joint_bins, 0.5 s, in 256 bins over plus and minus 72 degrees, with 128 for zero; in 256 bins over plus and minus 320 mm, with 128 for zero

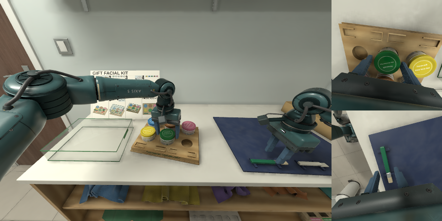R joints 79 76 -67 109 -89 102 -55, 402 -381 64, 1 0 -100, 100 -3 1, 40. L joints 107 10 -107 75 -69 77 -138, 514 -2 60, 3 -7 -100, 33 94 -5, 79. Torso joints 246. Base. Camera 120 1 400, 87 1 -49, 1 -100 0

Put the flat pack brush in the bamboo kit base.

128 128 128 128 128 128 128 93 132 127 122 128 135 125 216 182 128 128 128 128
